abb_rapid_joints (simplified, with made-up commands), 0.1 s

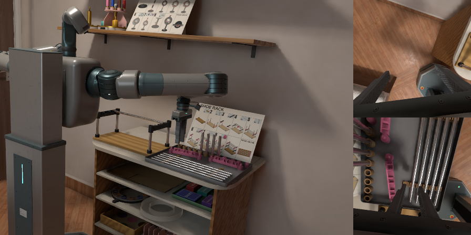R joints 105 66 -117 123 -92 76 -31, 481 -364 114, 0 0 -100, -100 5 0, 34. L joints 93 84 -75 122 -80 104 -118, 419 480 261, 0 0 -100, 39 -92 0, 128. Torso joints 665. Base. Camera -956 -1132 602, 85 47 -22, 50 -86 8
T_ROB_R: MoveAbsJ [104.9,65.6,-116.7,123.0,-91.9,75.5,-30.9], v10, fine, tool0;
T_ROB_R: g_MoveTo 33.8;
T_ROB_L: MoveAbsJ [92.6,84.1,-75.3,122.4,-80.3,104.4,-117.7], v10, fine, tool0;
T_ROB_L: g_MoveTo 128.0;
Set_torso [664.5];
Set_base [0.0,0.0,0.0];

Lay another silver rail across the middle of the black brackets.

T_ROB_R: MoveAbsJ [104.6,68.0,-118.6,122.6,-93.7,74.4,-33.4], v200, fine, tool0;
T_ROB_L: MoveAbsJ [92.8,84.0,-75.3,122.3,-80.2,104.6,-117.7], v10, fine, tool0;
Set_torso [663.3];
